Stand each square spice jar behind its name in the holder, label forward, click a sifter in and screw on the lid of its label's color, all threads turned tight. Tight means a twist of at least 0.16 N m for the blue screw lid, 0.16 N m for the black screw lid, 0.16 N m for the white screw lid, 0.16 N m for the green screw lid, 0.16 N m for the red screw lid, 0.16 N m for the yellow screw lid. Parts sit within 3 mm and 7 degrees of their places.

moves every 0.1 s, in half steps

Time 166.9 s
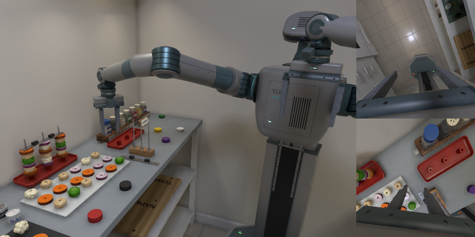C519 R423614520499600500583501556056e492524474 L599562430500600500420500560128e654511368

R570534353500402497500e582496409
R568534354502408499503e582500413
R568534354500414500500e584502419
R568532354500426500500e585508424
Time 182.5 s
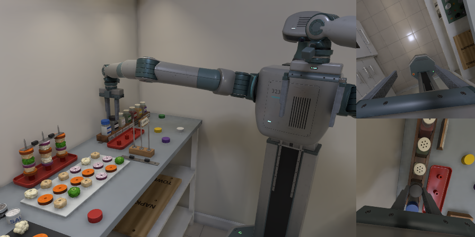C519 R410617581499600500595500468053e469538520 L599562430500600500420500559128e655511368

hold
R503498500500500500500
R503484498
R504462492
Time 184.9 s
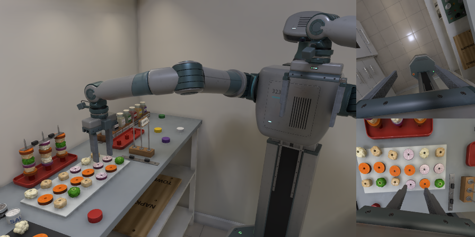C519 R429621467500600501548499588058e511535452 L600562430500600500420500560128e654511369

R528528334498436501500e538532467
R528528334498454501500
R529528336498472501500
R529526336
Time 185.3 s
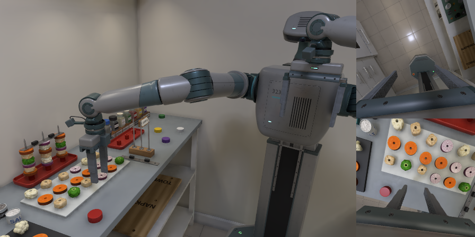C519 R433625440500600501520499598058e517540446 L600562430500600500420500560128e654511369

R528526344
R526524358
R522524386
R516524418
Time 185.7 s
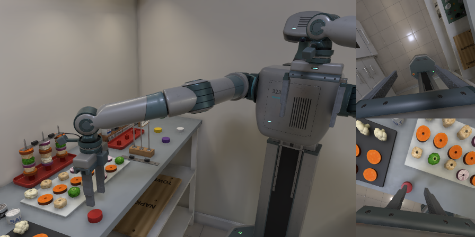C519 R437630417500600501517499598058e517548445 L600562430500600500420500560128e654511369

R510522450
hold
hold
hold
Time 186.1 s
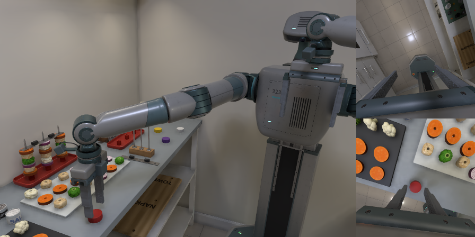C519 R438633410500600501518499598058e515552446 L600562430500600500420500560128e654511369

hold
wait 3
R499498506
hold
hold
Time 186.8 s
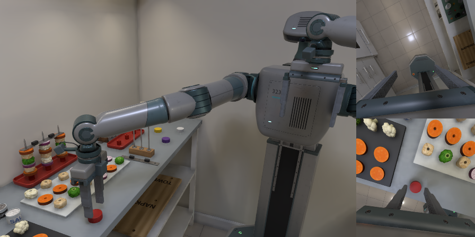C519 R438633410500600500518500598058e515552446 L600562430500600500420500559128e654511369

hold
R502498503
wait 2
R504510502e488508507
R503522500
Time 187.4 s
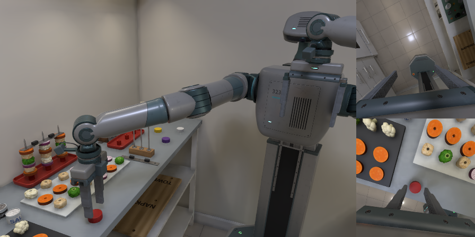C519 R438634411500600500518500598058e515552446 L600562430500600500420500559128e654511369

R503530500
R501530502
R502528503
R502522503
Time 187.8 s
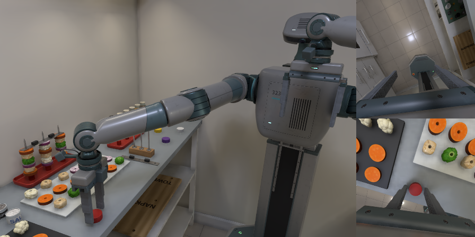C519 R438639410500600500518500598058e514554447 L600562430500600500420500559128e654511369

hold
hold
hold
R502500503500500500480
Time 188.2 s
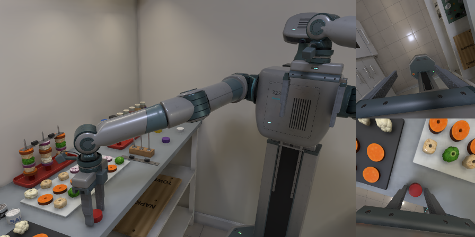C519 R438640410500600500518500598058e514556447 L600562430500600500420500560128e654511369

hold
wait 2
R501498502
R501498502500500500493
hold
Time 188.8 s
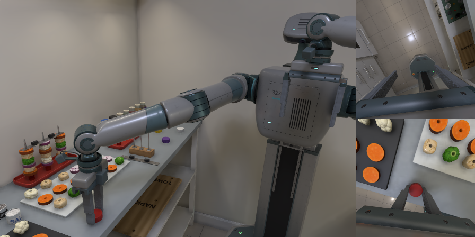C519 R438640410500600500518500598044e514556447 L600562430500600500420500560128e654511369

hold
R502478516
R502456533
R500436570
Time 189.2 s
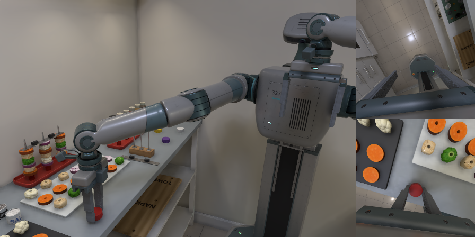C519 R438638412500600500518500598043e515554446 L600562430500600500420500559128e654511369

R499428608
R498434641e520432493
R497444660e511434502
R497456670e500440510
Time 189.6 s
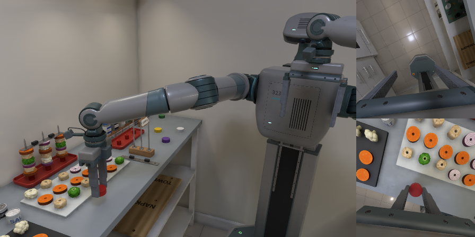C519 R437629427499600499518501598043e520543444 L600562430500600500420500560128e654511369

R497464672502498499500e488450517
R496468675502488499500e478454524
R496472675502476499500e467454532
R495474676502464499500
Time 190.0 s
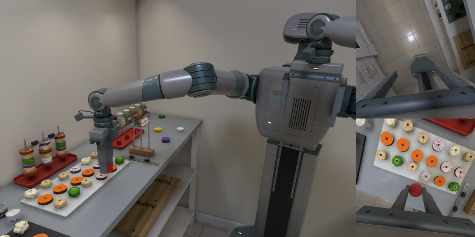C519 R436622458500600499513501599043e518533447 L600562430500600500420500559128e654511369

R495476676502454499500
R496480678502444499500
R496480675503438500500e441456562
R496482675503434500500
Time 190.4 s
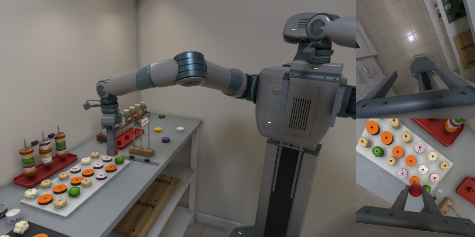C519 R435619485500600499485500599043e510526455 L600562430500600500420500559128e655511369

R498480674503430500500
R498480674502428499500
R498480674500426500500e432454599
R495480674500424500500e433452610
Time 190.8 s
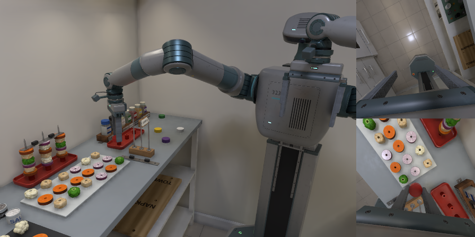C519 R433616513500600500449500586043e499518469 L600562430500600500420500559128e655511369

R496482675500424500500e436454618
R496482675501426502500e440460623
R498482674501428502500e444464629
R497480672501430502500e451466634
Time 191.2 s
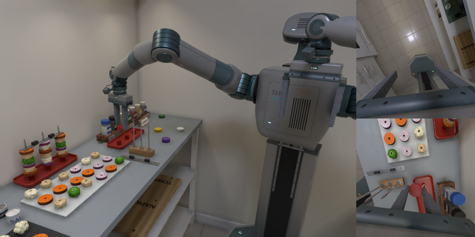C519 R432614537500600499422500562043e489510489 L599562430500600500420500559128e655512369

R497480672503432500500e456472638
R497480672503436500500
R497480672501442502500
R498480674501450502500
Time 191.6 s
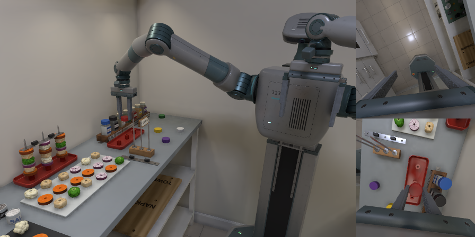C519 R431611568500600500403500526043e482506512 L599562430500600500420500559128e655512369

R498482674501460502500
R497482672501474502500e478514641
R497484672e483524640
R497486672e486534641
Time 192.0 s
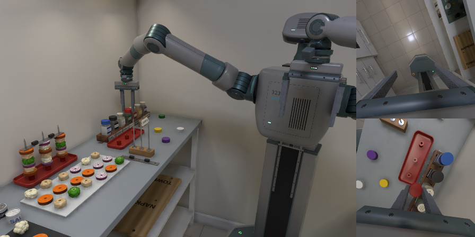C519 R430608595500600499400500508043e479507535 L599562430500600500420500559128e655512369

R498488671e490544640
R499494658e494550632
R500502640e499552618
R499512606
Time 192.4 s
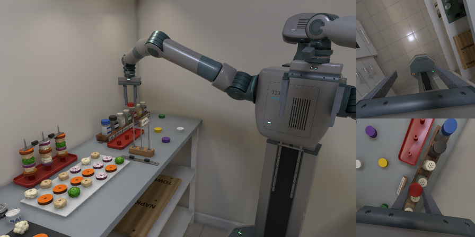C519 R428607621500600499400500508043e477514557 L599562431500600500420500559128e655512369

R502516573
R503514540
hold
hold
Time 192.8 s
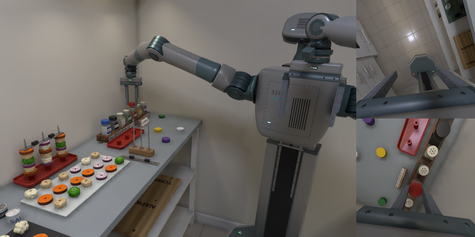C519 R428610630500600500400500508043e477519565 L599562430500600500420500559128e655512368

R502498503500498500500
hold
hold
R503498500500500500500
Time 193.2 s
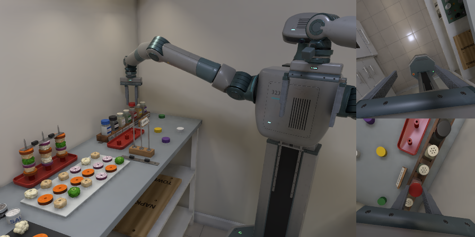C519 R428610631500600500400500507043e477519565 L599562430500600500420500559128e655512368

hold
R503500498
R502504496
R502516496
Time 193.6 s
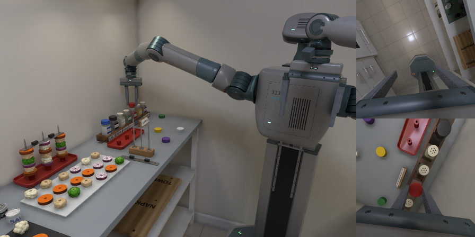C519 R428611630500600500400500507043e477519565 L599562430500600500420500560128e655512368

R502528499
R503532500
R503528500500508500500
R503518500500544500500
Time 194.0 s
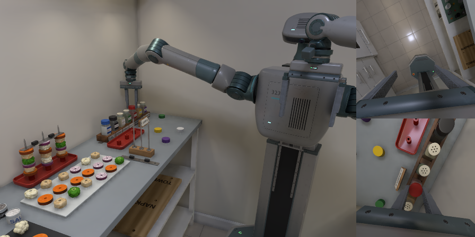C519 R428616630500600500400500509043e477521565 L599562430500600500420500559128e655512368

R504508499500584500500e490522490
R504502499500616500500e488524487
R503502500500632500500
R503502500500638500500
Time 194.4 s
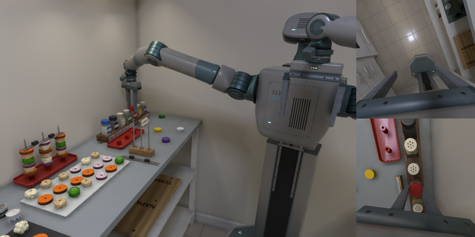C519 R428616630500600500423500564043e475524563 L600562430500600500420500559128e655512369

R503502500500640500500
R503502500500642500500e488530484
R503502500500642500500
R503502500500642500500
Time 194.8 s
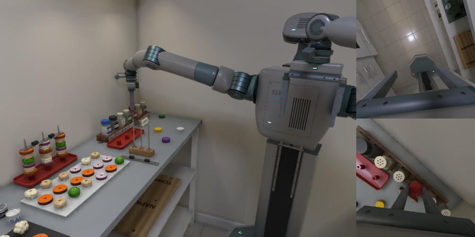C519 R428616630500600500489500599043e473529561 L600562430500600500420500559128e655512369

R503502500500642500500e490528490
R503502500500642500500
R503502500500642500500
R501502502500642500500e494524495
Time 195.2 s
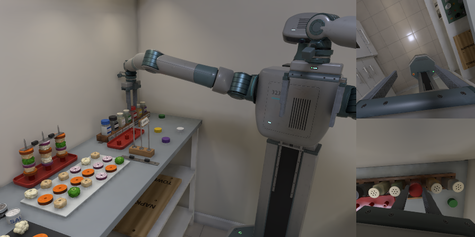C519 R428616630500600500562500579043e471533559 L600562430500600500420500559128e655512369

R501502502500642500500
R501502502500642500500
R503502500500640503500
R503502500501640502500e494518492
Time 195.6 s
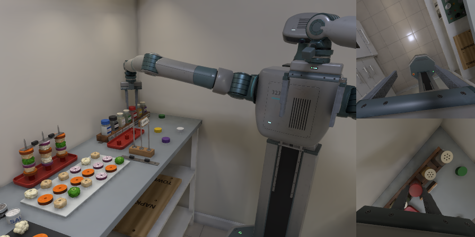C519 R428616630500600500599500514043e470537558 L600562430500600500420500559128e655512369

R503502500500638500500
R503502500500626500500
R503502500498606501510
R503502500500570500508
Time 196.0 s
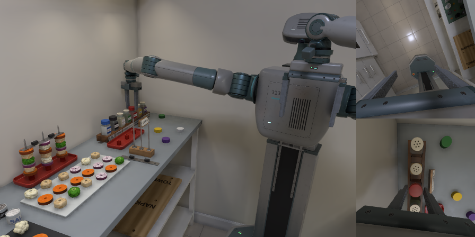C519 R428617630500600500587500450053e470539557 L599562430500600500420500560128e655512369

R503500500500530500500
R503496500500470500500
R504496499500416500500e502486503
R503496500500380500500
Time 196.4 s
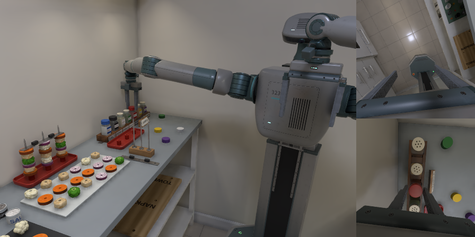C519 R428617630500600500594500465051e470540557 L599562430500600500420500560128e655512369

R503498500500362500500
R503498500500356500500e505480506
R503498500500354500500
R503496500500352500500
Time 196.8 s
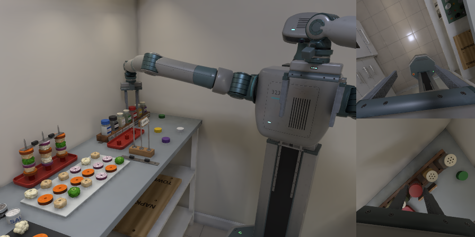C519 R428617630500600500591500541051e470536558 L599562430500600500420500559128e655512368

R503496500500352500500e506480511
R503496500500352500500
R503498500500352500500
R503498500500354500500e508476511
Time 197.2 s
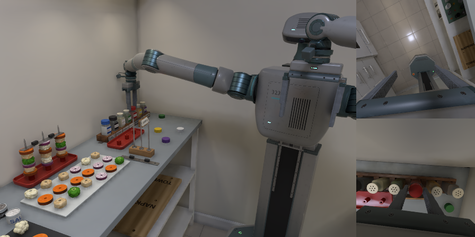C519 R428617630500600500533500595051e472533559 L599562430500600500420500559128e655512368

R504498499500354500500
R503496500500354500500
R503496500500356500500e511476514
R503496500500368500500
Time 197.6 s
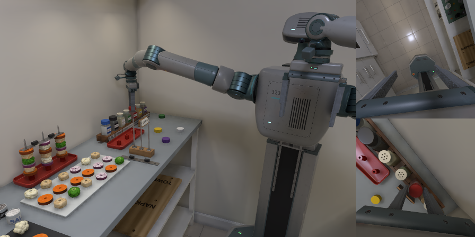C519 R428617630500600500455500589051e473529561 L599562430500600500420500560128e655512368

R503498500500390500500
R503498500500426500500
hold
hold
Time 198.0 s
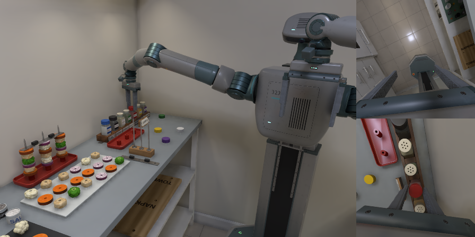C519 R428617630500600500424500565051e474526563 L599562430500600500420500559128e655512368

R503496500500496500487
hold
hold
hold
R504496499501506502492
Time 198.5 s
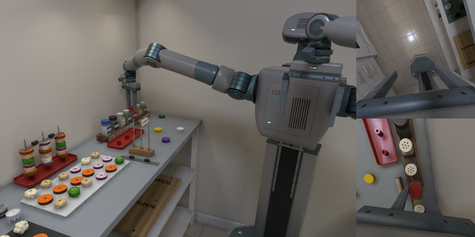C519 R428617630500600500423500564044e474526563 L599562430500600500420500559128e655512368

R504498499501542502500
R504498499500584500500e494514492
R503498500500616500500
R503498500500632500500
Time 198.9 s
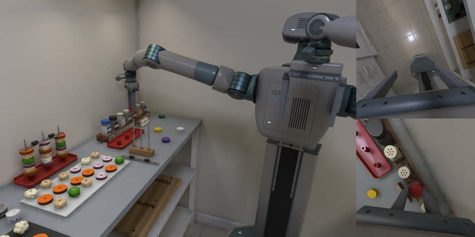C519 R428617630500600500458500591044e473528561 L599562430500600500420500560128e655512368

R504498502500638500500
R503498500498640501500e491528492
R503498500498640501500
R504498499500640500500
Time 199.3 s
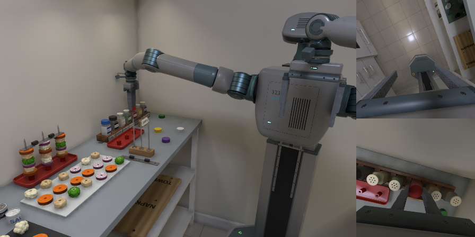C519 R428617630500600500532500595044e472532559 L599562430500600500420500559128e655512368

R504498499500640500500e492524493
R504498499500640500500
R504498499498640501500
R504498499498638501500e495520496
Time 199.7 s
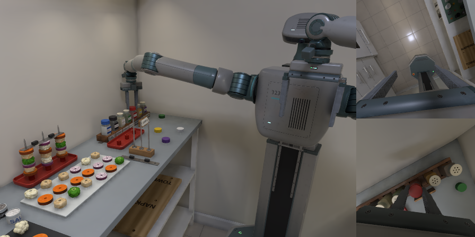C519 R428617630500600500589500546044e471536557 L599562430500600500420500560128e655512369

R503498500499630498500
R503498500499616498500
R503498500499598498500
R504498499498582501500
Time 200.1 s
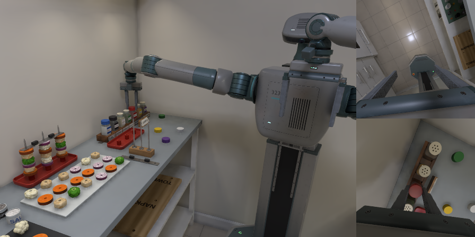C519 R428617630500600500600500491044e470539557 L599562430500600500420500559128e655512368

R504498499498556501500
hold
hold
R503498498500504500500
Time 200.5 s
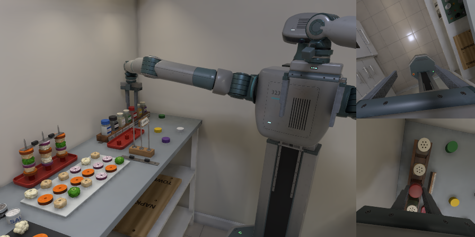C519 R428617630500600500595500468044e470540557 L599562430500600500420500559128e655512369

hold
hold
R503498500500500500500
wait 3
R503498500500500500510
R503496500500500500509
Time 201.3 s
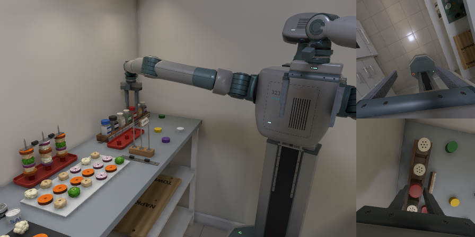C519 R428618630500600500595500468054e470540557 L599562430500600500420500559128e655512369

hold
R503496500
R504496499
R507478500
R515456496500496500500
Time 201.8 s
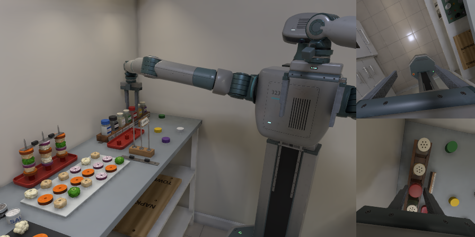C519 R428617630500600500595500468053e470540557 L599562430500600500420500559128e655512369

R542440486500482500500
R576438471500464500500
R610458457500442500500e502442419
R633482448500424500504
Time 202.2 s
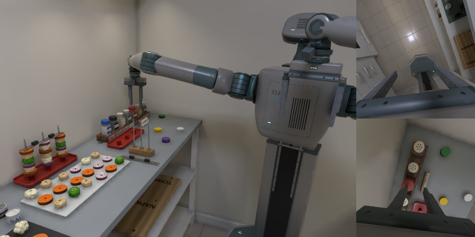C519 R437609627499600500599501483053e470533548 L599562430500600500420500559128e655512369

R646510445499410498500
R650530443499400498500
R650546443500394497500
R648552444500392497500e513456458
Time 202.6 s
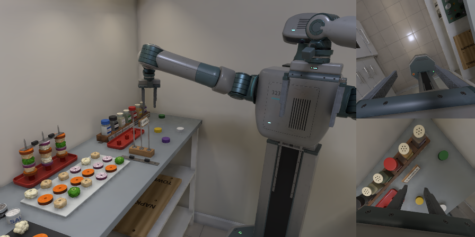C519 R459612618498600500594501534057e471525537 L599562430500600500420500560128e655512369

R648556444500394497500
R647558442500396497500
R645558444500402497500
R641560444500408497500
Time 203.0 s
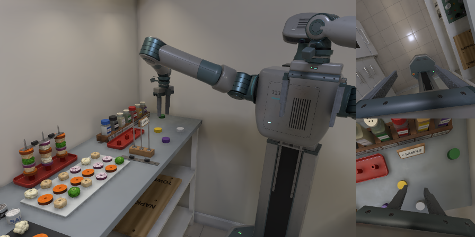C519 R482621610498600500561501579057e474518534 L600562430500600500420500559128e655512369

R630556450500422497500
R615550456500436497500
R592542466500452497500
R569534476500466497500
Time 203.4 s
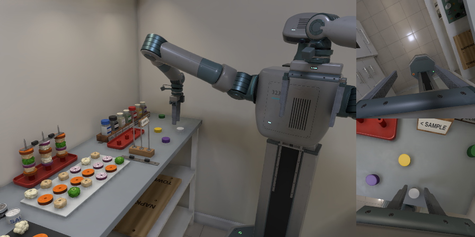C519 R500629603499600500526500596057e474516538 L599562430500600500420500559128e655512369

R545524484
R526512491499490498500
R512504496
hold
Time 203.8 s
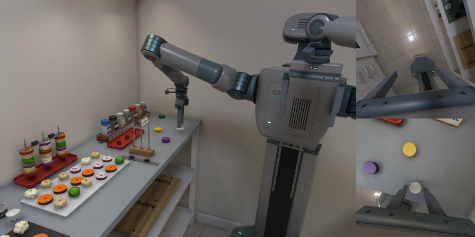C519 R506633601500600500518500598057e474517540 L599562430500600500420500559128e655512369

hold
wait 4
R504498499
hold
hold
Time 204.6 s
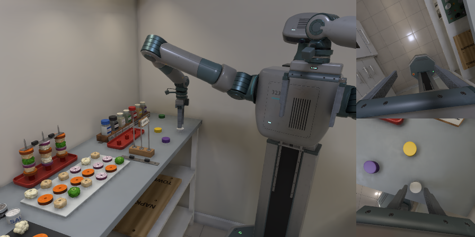C519 R506633600500600500518500598057e474517540 L599562430500600500420500559128e655512369

hold
R502518499
R502534499
R502542499
R501536502
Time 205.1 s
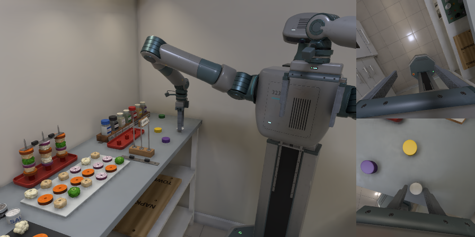C519 R506637600500600500518500598057e473519542 L599562430500600500420500559128e655512369

R501524502
hold
hold
R503498500501500502482
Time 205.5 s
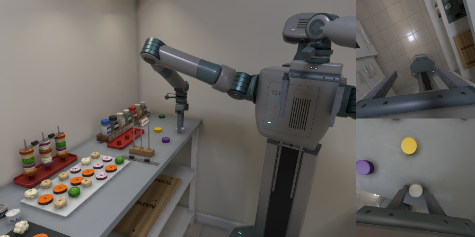C519 R506640600500600500518500598057e473520544 L599562430500600500420500559128e655512369

hold
hold
R503498500500500500500
R503498500500500500493
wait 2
R494480499500498500500
